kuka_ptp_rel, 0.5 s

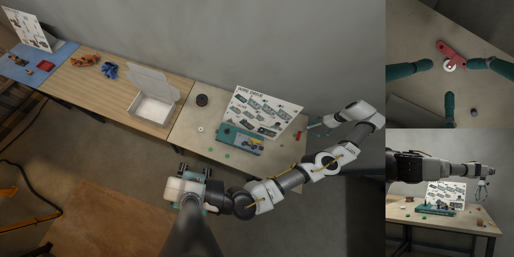R joints 104 60 -99 21 -88 94 -28, 564 -721 107, 0 0 -100, -98 18 0, 55, tips 0 -34 200, 29 17 200, -29 17 200. Torso joints 305. Base. Camera 94 -1 954, 35 8 -93, 21 -98 -1

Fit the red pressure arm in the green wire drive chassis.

PTP_REL {A1 -2.13, A2 1.37, A3 1.14, A4 2.21, A5 0.24, A6 -1.58, A7 49.80}
GRIP(63.8)
SET_thumb({thumb_x 0.0, thumb_y -4.8, thumb_z 0.0})
SET_index({index_x 3.6, index_y 2.0, index_z 0.0})
SET_middle({middle_x -3.6, middle_y 2.0, middle_z 0.0})
